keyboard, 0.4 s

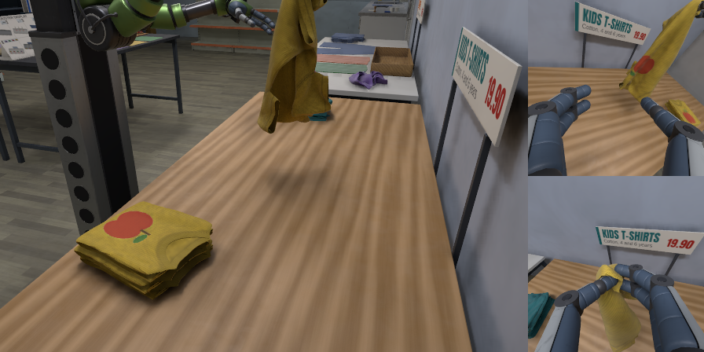R 68 -16 988, 91 42 4, 5 0 -100, 0, tips 0 -5 140, 12 7 144, -12 8 144. L -8 134 1317, 61 37 -70, -66 -24 -71, 70, tips 0 44 146, 12 -42 146, -12 -44 146. Base. Camera 504, 0 45 89, 100 0 0

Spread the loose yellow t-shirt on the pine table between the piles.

R> w2 L> w1
